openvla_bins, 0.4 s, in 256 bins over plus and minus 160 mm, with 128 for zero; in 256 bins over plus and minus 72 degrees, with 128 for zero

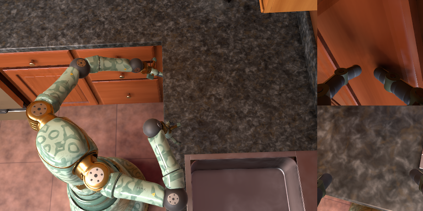R 69 108 1410, 52 17 83, 31 87 -37, 72, tips 0 -41 96, 0 41 96. L 34 -138 1718, 79 24 57, 57 8 -82, 11, tips 0 9 94, 0 -13 97. Camera 2330, -6 -38 -92

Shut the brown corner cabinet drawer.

129 128 128 128 128 128 219 128 128 128 128 128 128 109 127 125 129 128 130 96 128 130 128 128 128 128
